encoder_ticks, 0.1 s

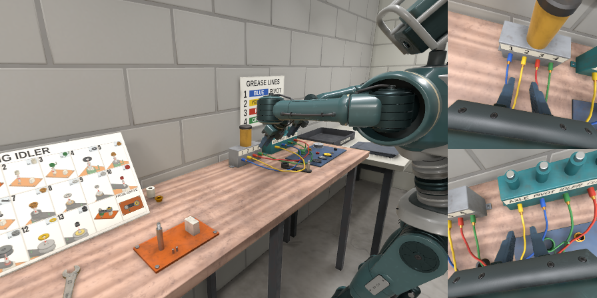R joints 93 36 -104 82 -108 57 48, 634 -186 131, 49 6 -87, 11 -99 0, 30. L joints 87 20 -97 86 -128 73 80, 603 62 126, 58 6 -81, 9 -100 0, 30. Torso joints 443. Base. Camera -170 912 451, 75 -59 -29, -62 -78 -3
3111,2456,866,2987,824,2695,2595,30,3038,2273,941,3031,593,2879,2961,30,443,0,0,2048

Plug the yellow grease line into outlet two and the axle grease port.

done
